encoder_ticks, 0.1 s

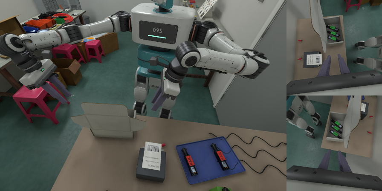R joints 88 36 -64 48 -90 108 -89, 580 -303 235, -8 30 -95, 97 25 0, 30. L joints 88 37 -73 99 -85 88 -12, 485 92 236, 9 -30 -95, -96 -27 0, 29. Torso joints 377. Base. Camera 854 159 690, -65 -21 -73, -32 95 1
3044,2456,1325,2597,1028,3275,1030,30,3053,2472,1215,3174,1081,3049,1906,29,377,0,0,2048

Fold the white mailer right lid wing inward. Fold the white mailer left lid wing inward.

3048,2437,1314,2611,1011,3263,1054,30,3066,2426,1199,3124,1072,3070,1903,29,377,0,0,2048
